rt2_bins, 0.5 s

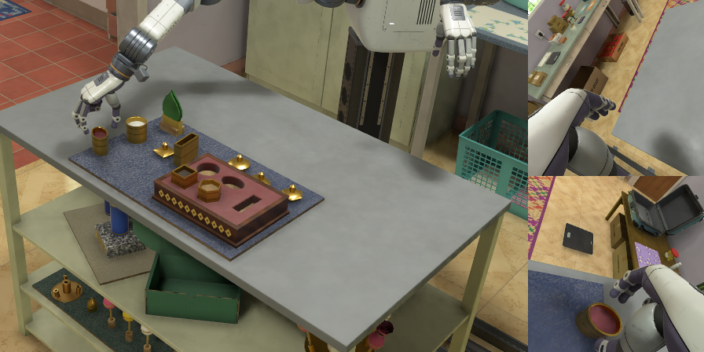R 351 -856 81, 0 0 -100, 23 -97 0, 56, tips 15 11 125, 24 82 126, 7 82 126, -10 40 66, -21 39 59. L 450 -29 290, 0 0 -100, -100 0 0, 96, tips 15 12 123, 21 -106 124, 4 -106 125, -13 -107 122, -28 -104 102. Base. Camera 2106 -820 1087, -82 18 -55, 17 98 7

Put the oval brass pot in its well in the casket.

0 128 127 111 127 127 123 156 128 131 128 128 122 128 128 122 128 128 128 128 128 128 128 128 128 128 128 128 128 0 128 128 128 128 128 128 128 128 128 128 128 128 128 128 128 128 128 128
